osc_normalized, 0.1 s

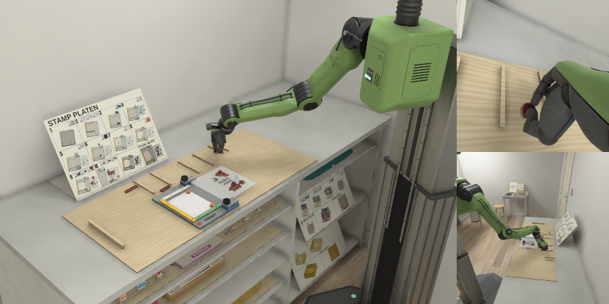R 419 -529 48, 1 5 -100, -1 -100 -5, 1, tips 18 35 107, 19 56 108, 6 45 64, -10 43 56. Base. Camera 986 1203 1067, -29 -82 -49, -95 32 2

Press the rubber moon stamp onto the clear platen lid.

[-0.066, 0.067, 0.019, -0.002, -0.006, -0.142, 0.99, 0.000, 0.000, 0.000, 0.000, 0.000, 0.000, 0.000, -0.001, -0.006, 0.000, 0.000, 0.000, 0.000, 0.000, 0.000]
